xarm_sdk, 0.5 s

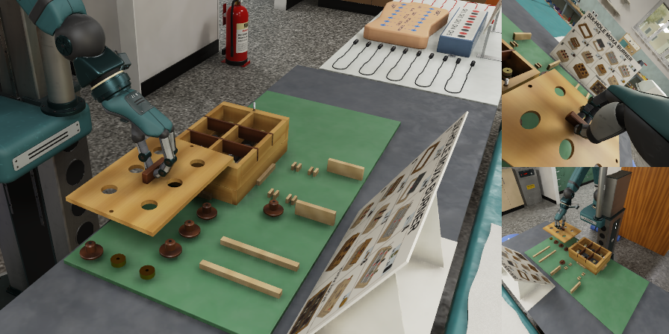R 59 481 158, 0 0 -100, 3 100 0, 6, tips 16 38 124, 24 59 125, 7 59 125. Base. Camera 713 972 664, -77 -36 -53, -44 90 3
arm.set_servo_cartesian([59.3, 481.0, 158.3, -179.9, 0.0, 178.5])
arm.set_gripper_position(54)
arm.move_thumb(15.7, 38.0, 124.1)
arm.move_index(24.3, 59.0, 124.9)
arm.move_middle(7.1, 59.2, 124.9)
base.move(0.0, 0.0, 0.0)

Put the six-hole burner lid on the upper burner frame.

arm.set_servo_cartesian([58.2, 481.1, 159.0, -179.9, 0.1, 178.4])
arm.set_gripper_position(0)
arm.move_thumb(18.3, 61.9, 113.3)
arm.move_index(21.7, 46.3, 119.9)
arm.move_middle(5.7, 46.4, 119.0)
base.move(-93.2, -0.1, 0.1)
